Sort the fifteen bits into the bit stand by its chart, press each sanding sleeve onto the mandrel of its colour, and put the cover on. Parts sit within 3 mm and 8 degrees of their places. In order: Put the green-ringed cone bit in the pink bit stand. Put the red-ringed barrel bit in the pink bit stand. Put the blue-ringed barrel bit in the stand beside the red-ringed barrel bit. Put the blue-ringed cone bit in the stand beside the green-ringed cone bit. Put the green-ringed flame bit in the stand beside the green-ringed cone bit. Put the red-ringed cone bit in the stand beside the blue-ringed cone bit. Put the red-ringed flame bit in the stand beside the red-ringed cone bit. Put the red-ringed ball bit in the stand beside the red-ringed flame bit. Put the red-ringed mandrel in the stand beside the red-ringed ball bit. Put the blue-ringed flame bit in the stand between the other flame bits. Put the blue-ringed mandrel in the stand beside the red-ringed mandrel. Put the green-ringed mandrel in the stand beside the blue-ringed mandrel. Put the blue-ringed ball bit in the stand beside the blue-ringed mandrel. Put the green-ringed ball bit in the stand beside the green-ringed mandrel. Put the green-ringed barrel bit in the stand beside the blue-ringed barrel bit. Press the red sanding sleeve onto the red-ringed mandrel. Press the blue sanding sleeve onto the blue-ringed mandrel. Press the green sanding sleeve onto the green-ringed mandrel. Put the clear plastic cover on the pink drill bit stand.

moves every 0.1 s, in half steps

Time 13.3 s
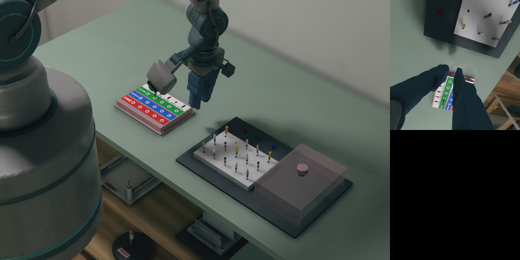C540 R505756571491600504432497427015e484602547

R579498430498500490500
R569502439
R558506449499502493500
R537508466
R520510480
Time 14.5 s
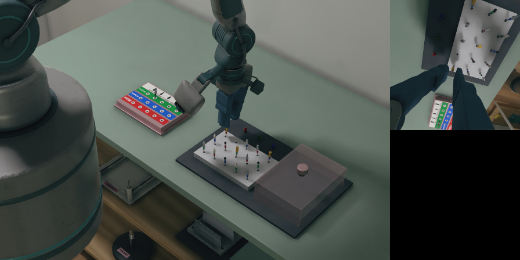C540 R520758557496600503431499427015e494604536

R495498502
hold
hold
hold
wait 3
R498504499501498498497
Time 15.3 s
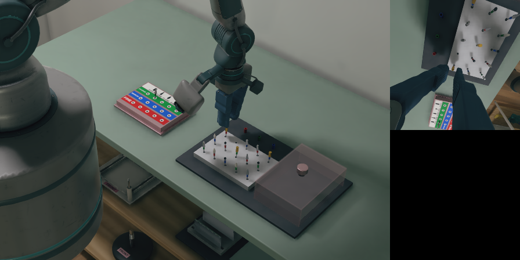C540 R520758558496600503431500427015e494605536

R499514502
R499526502500500500500
R499532502
R496530500
R497522501
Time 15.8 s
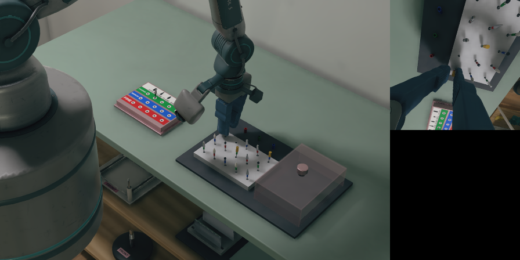C540 R520766558496600503432500427012e496611538

R497514501
R498506499
R496502498
hold
hold
R497496501500500500488
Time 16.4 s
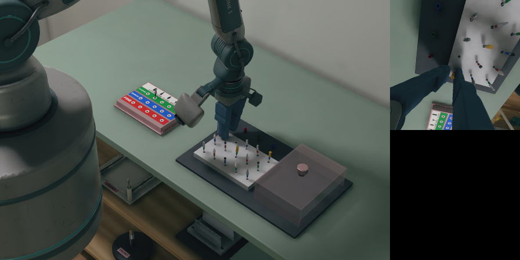C540 R520767558497600503432500427012e496613538

hold
hold
R498498499
hold
hold
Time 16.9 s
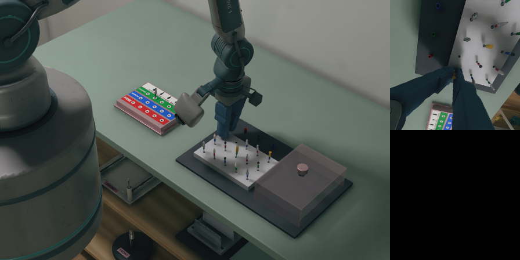C540 R520767558496600503432499427005e496613538

hold
hold
R498488499
R498476499
R498462499
R498452499
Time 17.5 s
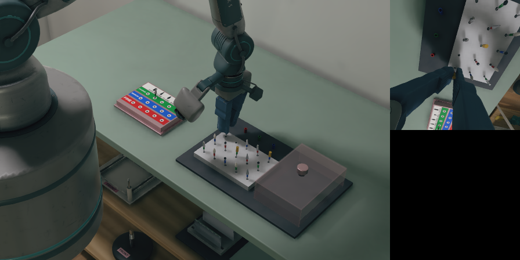C540 R520762558497600503432500427005e495609538

R498446499
R493448501
R475458513
R451470526
R428484540
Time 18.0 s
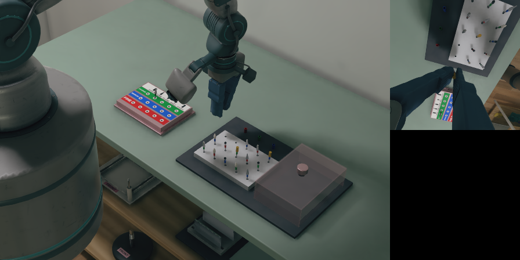C540 R514752562497600503432500427005e490599538

R414494547
R407498551
R407498551502500501500
R406498550
R406498550
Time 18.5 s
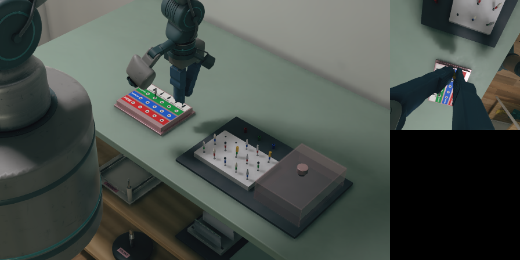C540 R491752575497600503432500427005e476596551

R407498551
R409498552
R410500550
R413500549
R422502542
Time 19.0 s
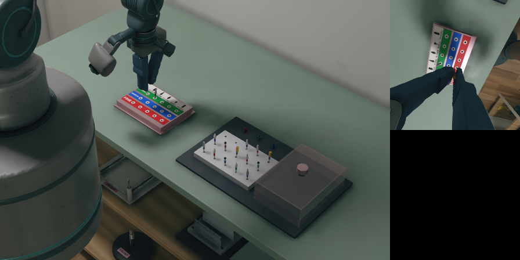C540 R468753588497600503432500427005e459596562

R439504534
R460508522
R478510510
R490506502
hold
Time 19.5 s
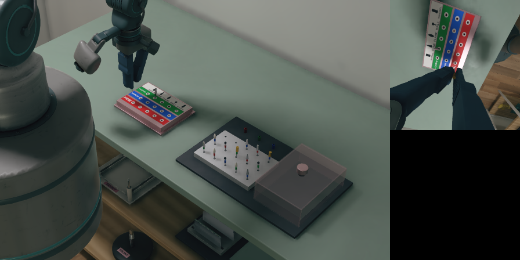C540 R460755593497600503432500427005e452599567

hold
hold
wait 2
R504498495
hold
hold
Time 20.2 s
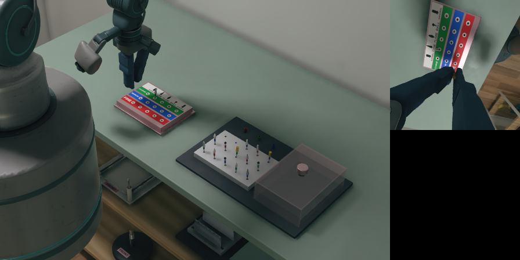C540 R461755593497600503432500427005e452599567

hold
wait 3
R499508497
R499518497
R499530497
R499536497
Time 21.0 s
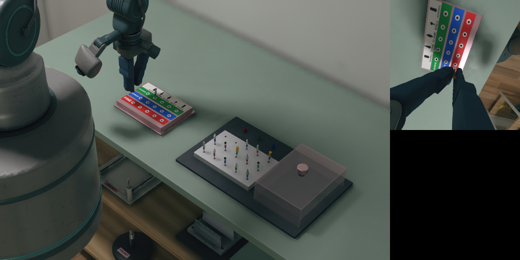C540 R461759593497600503432500427005e453602568

R500532496
R499522497
R501514498
R499510497
hold
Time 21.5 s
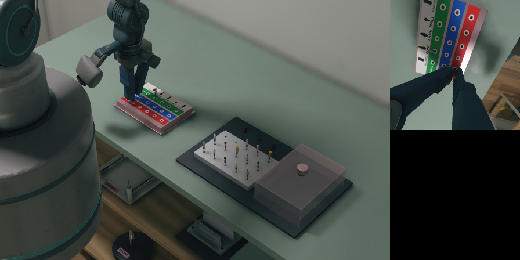C540 R460765592497600503432500427005e454608570

R501500498
hold
hold
R499504497
R499510497500500500510
R500510496500500500506
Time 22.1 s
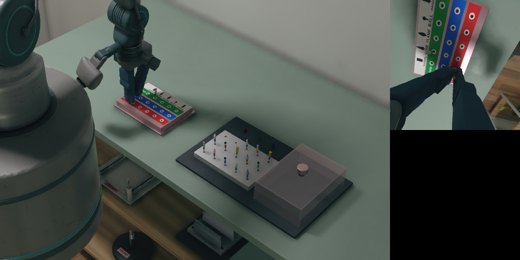C540 R460767593497600503432500427005e454609571

R502502496
hold
hold
R499498497
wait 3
R499484497
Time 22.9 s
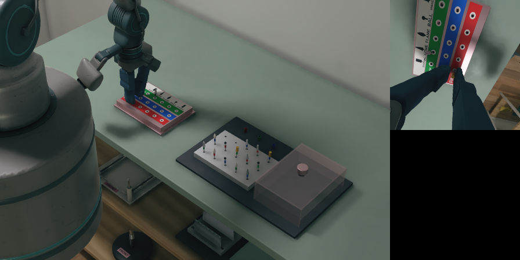C540 R460767592497600503432500427012e454610571

R499470497
R499454497
R505450493502500501503
R527456479
R553470460
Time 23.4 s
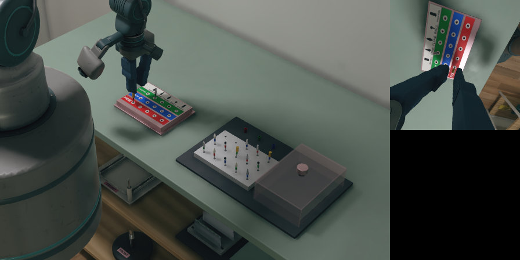C540 R464757590497600504432500427015e455601567

R577484444
R590494435
R596498431
R596498431
R594498430
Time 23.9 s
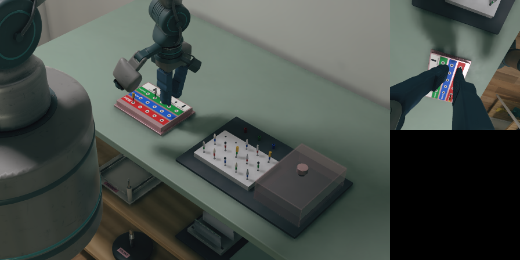C540 R487756574496600504432500427015e473599555

R594498430499500497500
R594498430
R594498432
R594498432
R594498432
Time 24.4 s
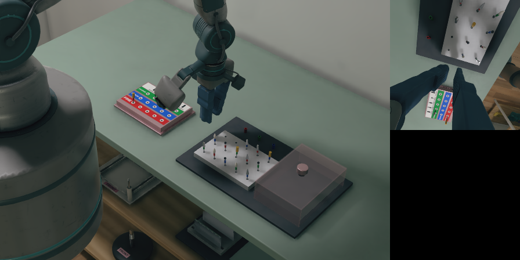C540 R512756557496600504432500427015e490600539

R594498432
R594498432498500499500
R593498434
R592498436
R581502442
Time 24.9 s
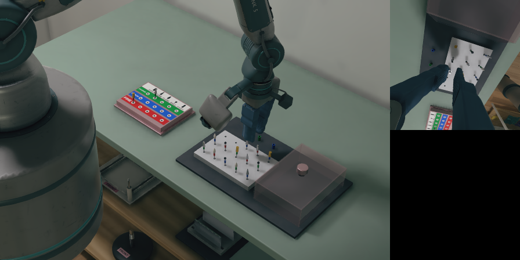C540 R537756540496600504432500427015e502604523

R568504451
R545508467
R525508483
R508506492
R501500498
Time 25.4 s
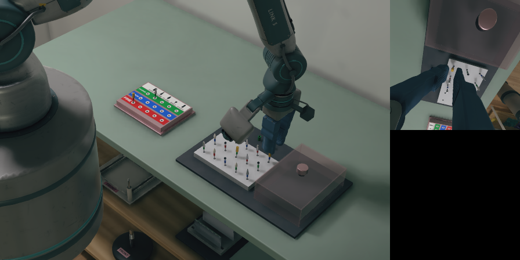C540 R545758534496600503432500427015e507609516

hold
hold
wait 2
R495496502
R494496504
hold
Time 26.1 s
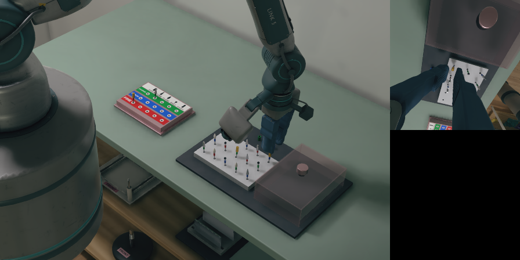C540 R545758535496600503432500427015e506608517

hold
hold
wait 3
R497506501500500500497
R497516501
R497528501
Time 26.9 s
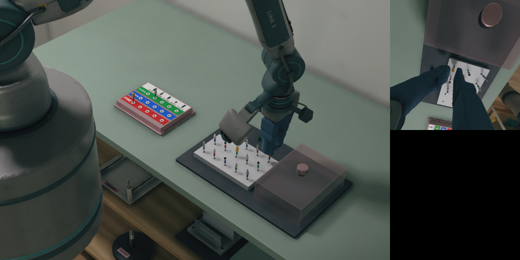C540 R545761535496600503432500427012e507610517

R497532501
R497530503
R495522502
R497512501
R498506499
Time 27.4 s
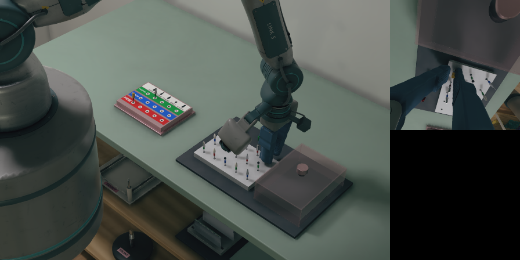C540 R545767535496600503432500427012e508616518

hold
hold
R497498501500500500488
hold
hold
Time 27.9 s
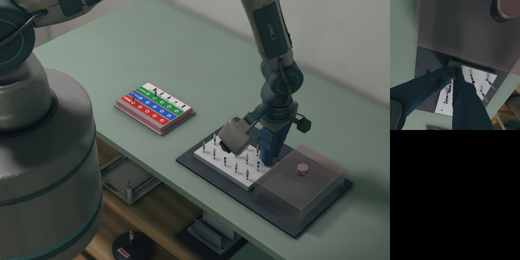C540 R545768535496600503432499427005e509617518

R498496499
hold
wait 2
R498488499
R498476499
R498460499
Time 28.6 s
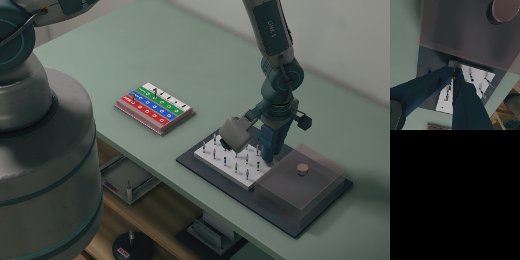C540 R545765535496600503432500427005e508615518

R496452500
R496446500
R492450503500502500500
R477458518500512500500
R454470534500526500500
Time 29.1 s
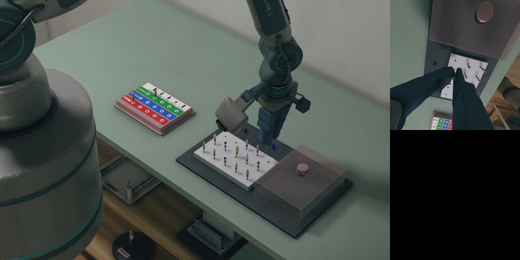C540 R542753537497600504427500431005e504605518

R437482549500534500500
R430492554500538500500
R429498556502540501500
R427500555502540501500
R427498555502540501500
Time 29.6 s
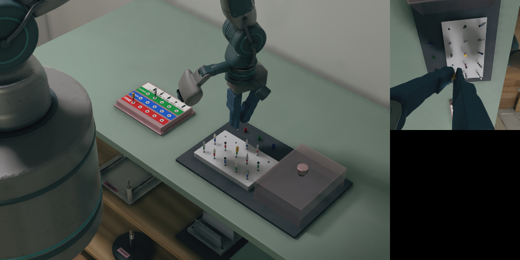C540 R525752551498600504408500460005e496599529

R427496555502538501500
R427498555502540501500
R427498555500540500500
R427498557499540502500
R427498557501540503500
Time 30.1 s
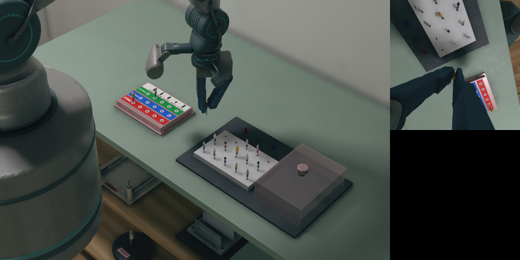C540 R507752566500600504400500495005e485597542

R429498556502540501500
R429498556502540501500
R429498556502540501500
R427498555502540501500
R427496555502540501500
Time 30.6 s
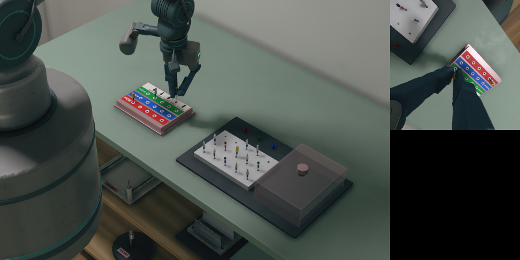C540 R488753581502600504405500531005e472597554

R429496556500540500500
R429498556500540500500
R430500554501540503500
R432502551501538503500
R439506545502534501500
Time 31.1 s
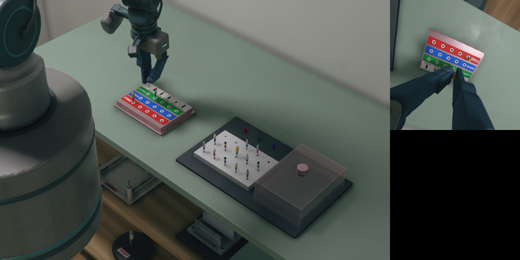C540 R471753595503600503421501562005e457598564

R455510533502524501500
R472510518502514501500
R489504506
R496500498
hold
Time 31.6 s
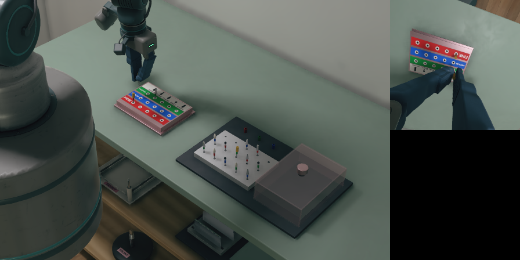C540 R466755599503600503427500568005e452600568

hold
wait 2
R502498496
R504498495
hold
hold
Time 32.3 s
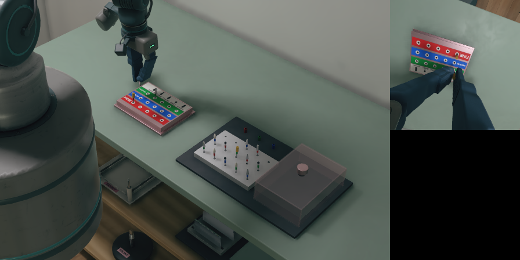C540 R466755599503600503427500568005e452600568

hold
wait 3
R500508496
R501520494
R501532494
R502534496
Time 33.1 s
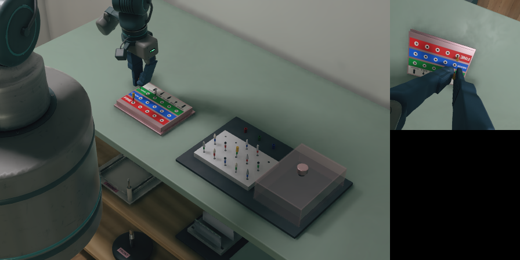C540 R466759598503600503427500568005e453604569

R502530496
R501522498
R499516497
R499510497
hold
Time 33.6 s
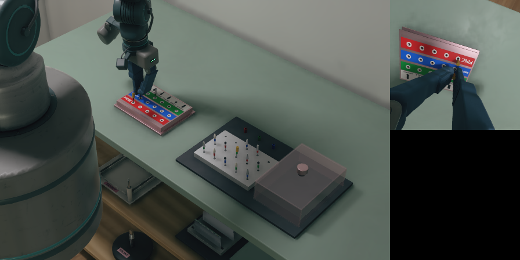C540 R467765598503600503427500568005e454609571

R501500498
hold
hold
R501504498
R501510498500500500510
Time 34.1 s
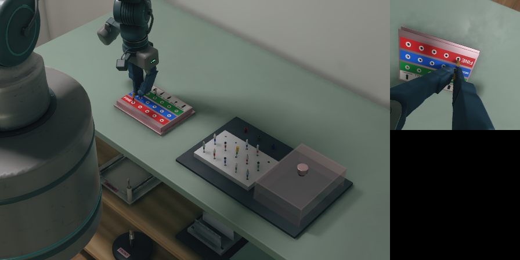C540 R467766598503600503427500568005e454610571

R501510498500500500506
hold
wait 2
R499496497
hold
hold
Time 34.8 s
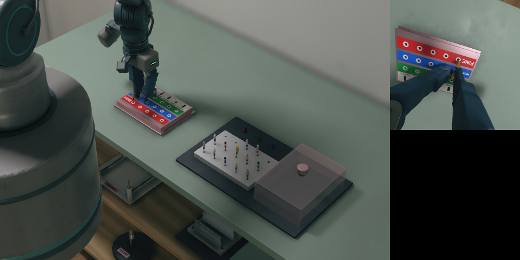C540 R467768598503600503427500568012e454611571

hold
R499484497
R499470497
R501454498
R502450495500502500503
R511450485500510500500
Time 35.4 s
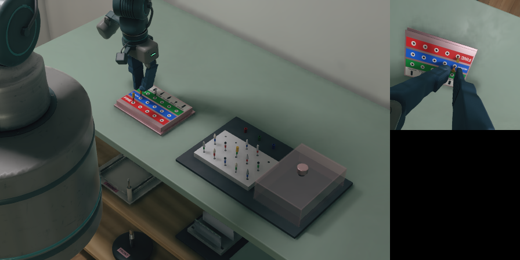C540 R467760598503600503427500569012e453604569

R521458472499520502500
R536472459501528503500
R546484450501532503500
R545494448502530501500
R537498455500524500500
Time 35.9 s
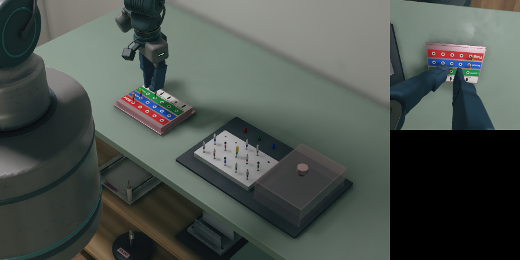C540 R475754588502600503445498583015e461598562

R525498467500514500500
R516498479500506500500
R508498488500502500500
hold
hold
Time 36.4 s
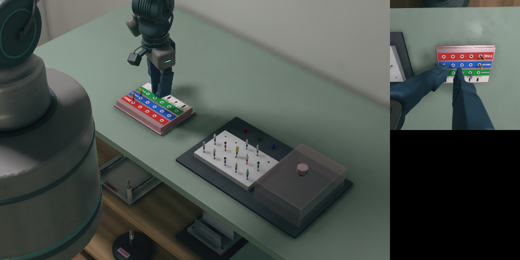C540 R480754584502600503451498587015e465597560

hold
hold
hold
hold
R498496499
Re499504497
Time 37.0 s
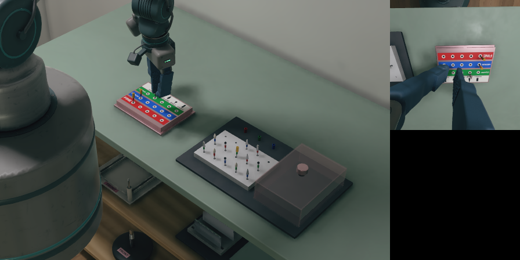C540 R479754584502600503451498587015e464597560

Re498504495
Re497506492
Re497504492
Re495506491
R501496498e494506489
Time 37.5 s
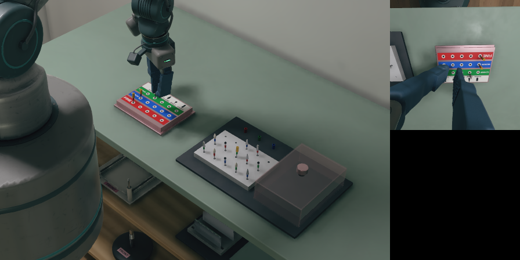C540 R479754584502600503451498587015e463598558

Re493508486
R499496497e491508485
Re490510483
Re488512482
Re489512480
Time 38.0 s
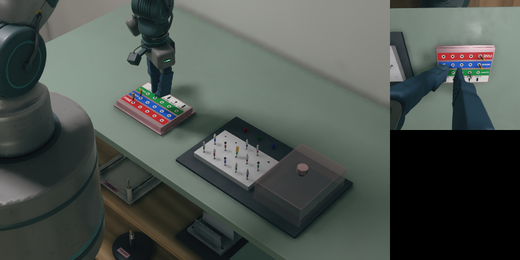C540 R479754584502600503451498587015e461600553

Re489512480
Re489514480
Re489514480
Re489514480
Re489516480
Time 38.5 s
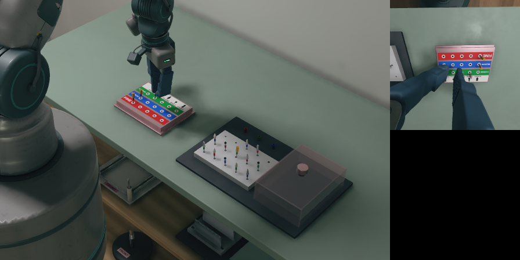C540 R479754584502600503451498587015e457602548

Re487516479
Re487518479
Re487518479
Re487518479
Re487520479
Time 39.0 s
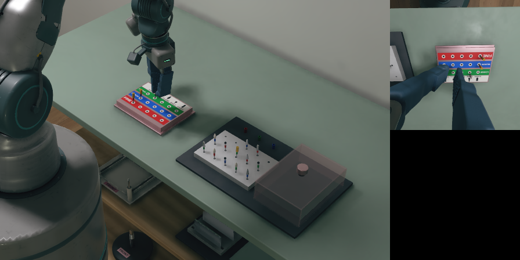C540 R479754584502600503451498587015e453606542

R499498497e487520479
Re487520479
Re490518483
Re492516488
Re495514491
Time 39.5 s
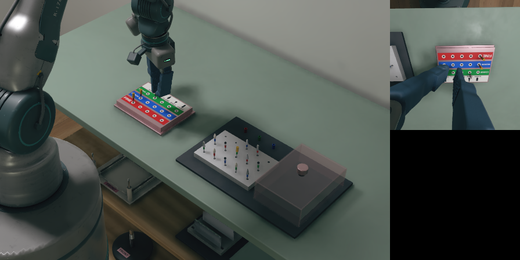C540 R479754584502600503451498587015e450610536

R499500497
Re499510497
hold
hold
hold
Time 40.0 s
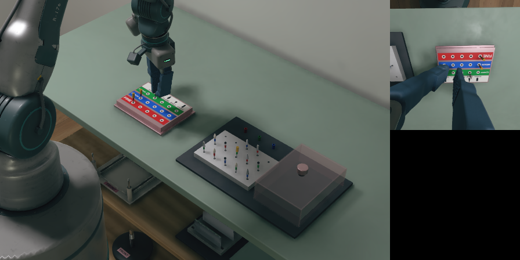C540 R479754584502600503451498587015e449611535

hold
R508500488500504500500
R519500478500510500500
R533500460503522499500
R546500446503532497500
R554500437503536497500
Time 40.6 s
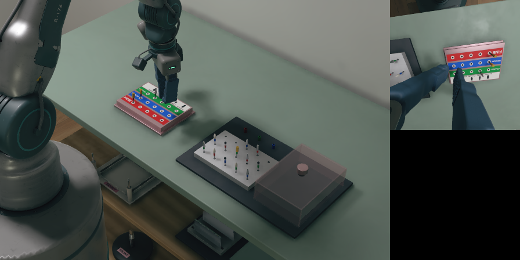C540 R486754577503600504464497593015e452610531

R555500435503536497500
R555500435503538497500
R555500435503538497500
R555500435502538495500
R555502435502538495500
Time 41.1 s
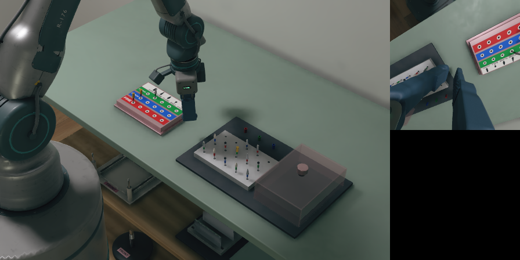C540 R500755560507600506497494600015e459609522

R554502437500538496500
R554500437500536496500
R555500435501536494500
R555500435501538494500
R555500435501538494500
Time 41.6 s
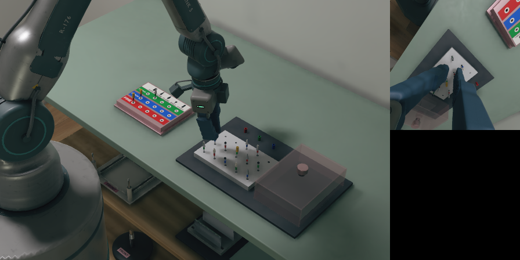C540 R514755544512599504530493595015e466609515

R555500435501538494500
R555500435500538496500
R553500436500536496500
R551504439498534495500
R545506443498532495500
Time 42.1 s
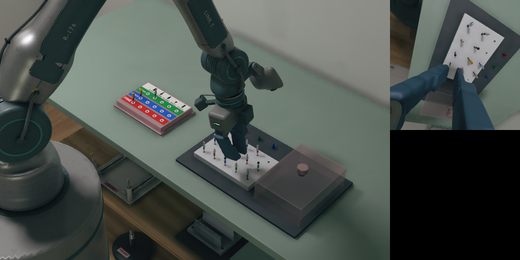C540 R529756527517599500559490580015e473611507

R533508460500522496500
R517508477499510497500
R506506492
hold
hold
